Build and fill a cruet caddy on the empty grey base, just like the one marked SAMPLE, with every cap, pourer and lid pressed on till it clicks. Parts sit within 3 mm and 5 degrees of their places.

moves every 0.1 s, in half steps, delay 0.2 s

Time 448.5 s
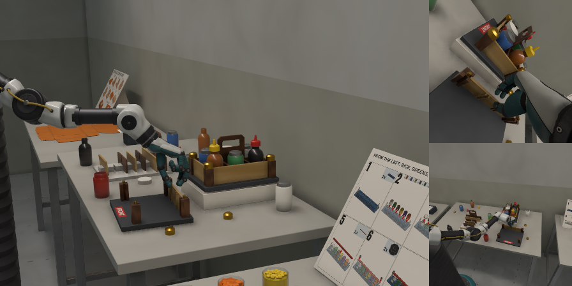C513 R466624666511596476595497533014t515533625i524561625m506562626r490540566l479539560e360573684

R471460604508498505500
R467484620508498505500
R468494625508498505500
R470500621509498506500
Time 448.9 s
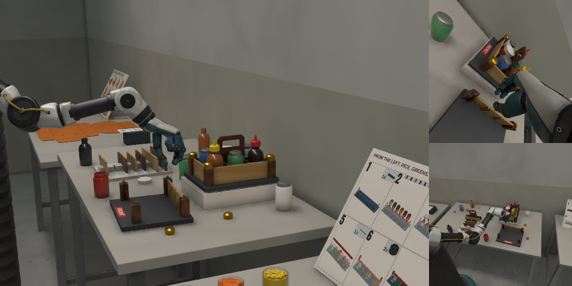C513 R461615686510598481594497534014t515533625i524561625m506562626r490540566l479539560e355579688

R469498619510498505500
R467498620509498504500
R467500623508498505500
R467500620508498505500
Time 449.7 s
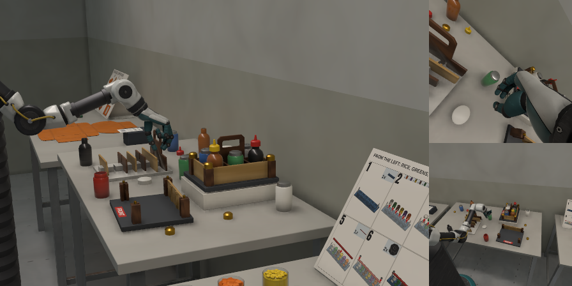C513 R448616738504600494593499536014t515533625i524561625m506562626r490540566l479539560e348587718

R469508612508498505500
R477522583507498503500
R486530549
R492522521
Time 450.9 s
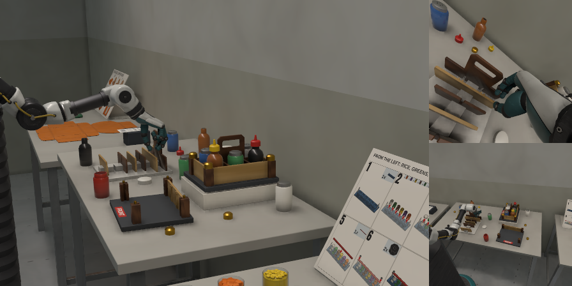C513 R442627763500600500593500538014t515533625i524561625m506562626r490540566l479539560e343586733

R497520499
R497504499
hold
R498496501
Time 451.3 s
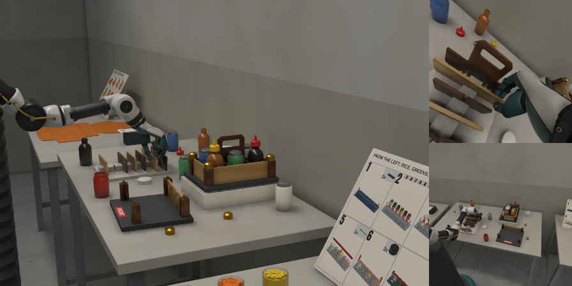C513 R442632763500600500593500538014t515533625i524561625m506561625r490540566l479539560e343586733

Rt500506500i500495500m501495500
hold
Rt500506500i500495500m500494500
Rt500506500i500494500m500494500
Rt500502500m500494500
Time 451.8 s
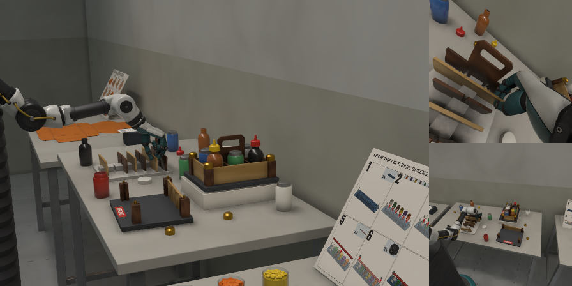C513 R442632763500600500593500538004t515538625i524557626m507557626r490540566l479539560e343586733

Rt500504499i500499499m500498499
Rt501512496i499496498m499496497r500500499l500500499
Rt502521492i498493497m499493495r500500497l501500497
Rt503524490i497490496m499490494
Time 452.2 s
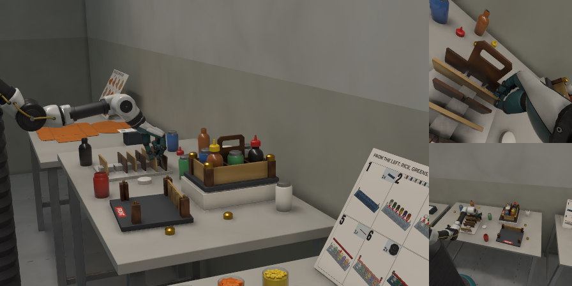C513 R442632763500600500593500538002t515538625i524555626m507555626r490540566l479539559e343586733

Rl502498499
Rr500500499
hold
Rm499489495l501499501
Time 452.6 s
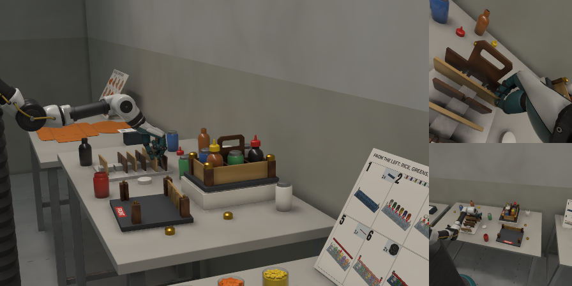C513 R442632763500600500593500538000t515540624i523555626m507555625r490540563l480537557e343586733

hold
Rl501499502
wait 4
R497476502
R497452499
R500426486
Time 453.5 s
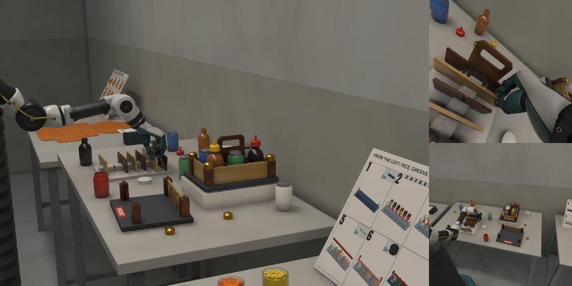C513 R442631763500600500593500538000t515540624i523555626m507555626r490540563l481536559e343586733

R502416466
R510424430502502499500
R518446398
R524466381502502499500
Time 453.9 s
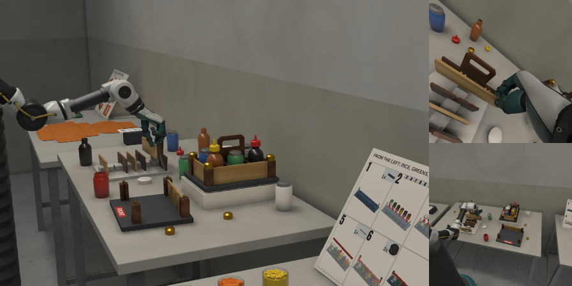C513 R443616755501600501593499537000t515540624i523555626m507554626r490540563l481536559e345586729

R526476377503502501500
R525482375503502501500
R525482375502504499500
R522486377
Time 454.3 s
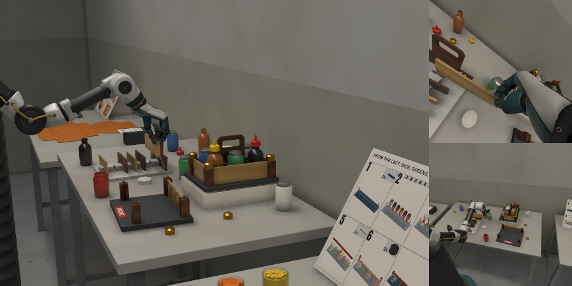C513 R449611729501600502593499536000t515540624i523555626m507554626r490540563l481536559e351586709

R518486379502502499500
R509488376502502499500
R498488373502504499500
R487492375503504498500
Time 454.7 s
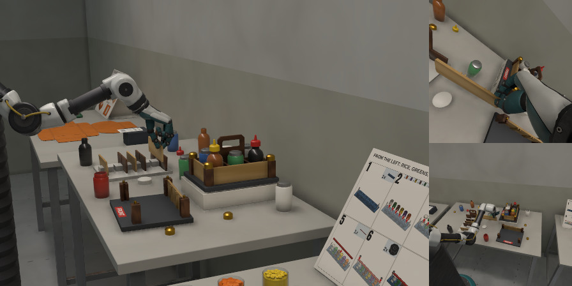C513 R453609702501600503594498534000t515540624i523555626m507554626r490540563l481536559e353581688

R477492375
R470494377502502499500
R467494377502502499500
R465496378503502498500
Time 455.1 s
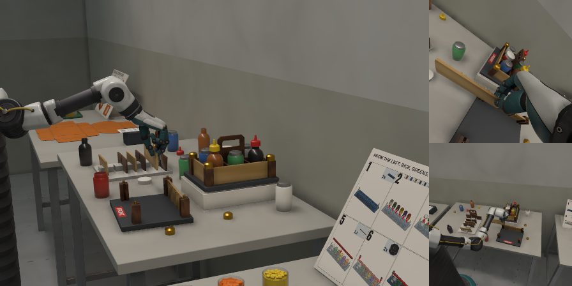C513 R449608675502600505595496532000t515540624i523555626m507554626r490540563l481536559e347576665

R466496379503504498500
R465500378
R468504386503502501500
R474518415
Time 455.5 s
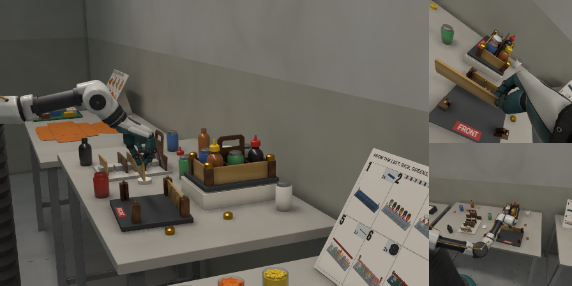C513 R443608649503600506595495530000t515540624i523555626m507555626r490540563l481536559e338564645

R484530449500502500500
R493522481
R496506498
hold
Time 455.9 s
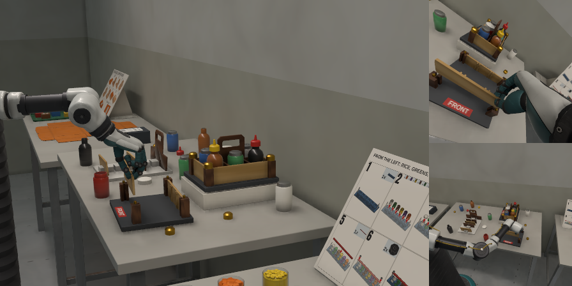C513 R439613635503600507596495529000t515540624i523555626m507555626r490540563l481536559e337560642

hold
R497502502498498501500
R499508503498494504500
R500516504
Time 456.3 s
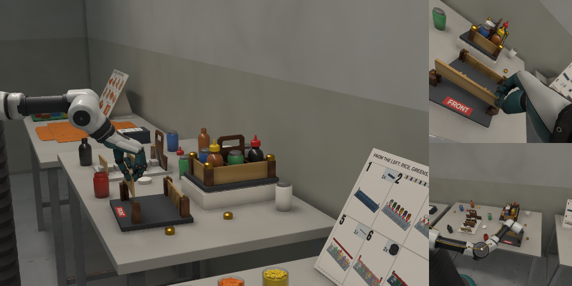C513 R439614635503600506595495530000t515540624i523555626m507555626r490540563l481536559e337560643

R499520506
R496522505
R497518502
R497510502
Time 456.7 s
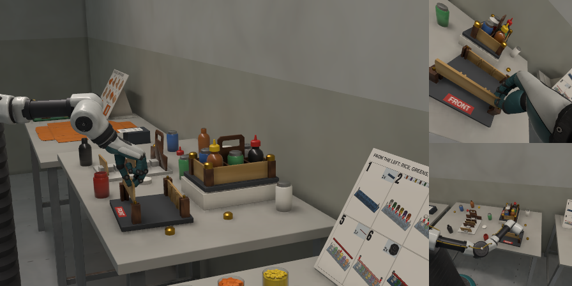C513 R439619636501600506595497532000t515540624i523555626m507555626r490540563l481536559e340563646

hold
hold
hold
R497504502
R497514502
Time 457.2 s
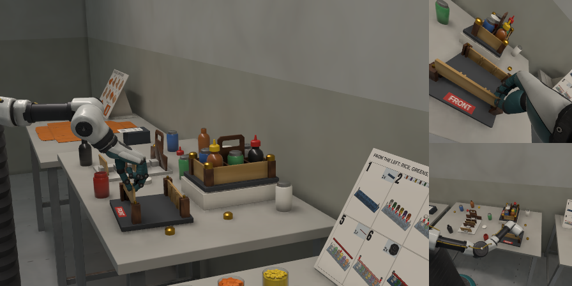C513 R439621636501600506595497532000t515540624i523555626m507555626r490540563l481536559e340564647

R497528502
R497536502
R497536502
R497526502
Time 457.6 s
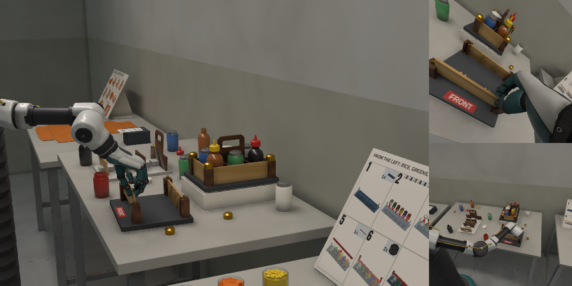C513 R439627636501600506595497532000t515540624i523555626m507555626r490540563l481536559e342566650

R497512502
R497502502
hold
hold
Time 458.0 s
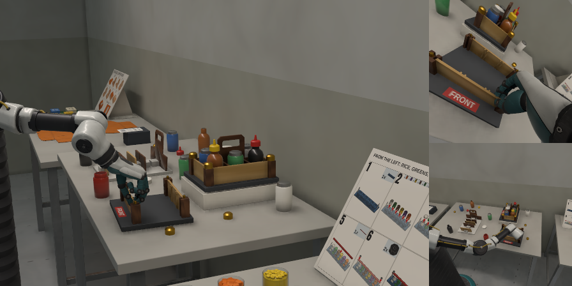C513 R440631636501600506595497532000t515540624i523555626m507555626r490540563l481536559e343568653

Rt501511496i499495498m499494497l500499501
Rt500499500i500499500m500499500l500501500
Rt500498500i500502500m500502500l500501500
Rt500496500i500504500m500504500
